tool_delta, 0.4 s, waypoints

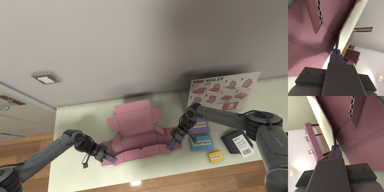R 158 882 26, -48 58 -65, 20 80 57, 2. L -181 883 -46, 71 58 -40, 41 -80 -44, 2. Base. Head -12 68. Camera 928, 0 92 38, 100 0 0

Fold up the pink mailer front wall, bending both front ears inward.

R496499504498502495499 L496501504502502504499
